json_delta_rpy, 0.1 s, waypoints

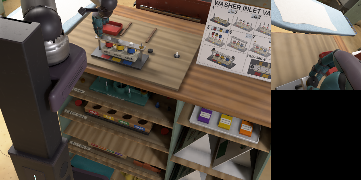R 505 5 1003, 0 -1 -100, 80 61 -1, 16, tips 16 28 124, 24 59 125, 5 58 125, -10 42 56, -22 42 51. Base. Camera -699 -502 1856, 71 19 -68, 29 -96 3

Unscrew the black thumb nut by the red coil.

{"arm": {"position": {"x": -1.5, "y": -1.3, "z": 0.2}, "rotation": {"roll": 0.5, "pitch": 0.4, "yaw": 50.4}, "grip": 0.02, "thumb": {"thumb_x": 0.5, "thumb_y": 15.3, "thumb_z": -4.2}, "index": {"index_x": -1.5, "index_y": -9.3, "index_z": -3.1}, "middle": {"middle_x": 0.1, "middle_y": -5.8, "middle_z": -2.7}, "ring": {"ring_x": -0.2, "ring_y": -0.5, "ring_z": 0.5}, "little": {"little_x": 1.2, "little_y": -1.8, "little_z": 1.5}}, "base": {"forward": -0.5, "left": 0.0, "turn_left": 0.0}}
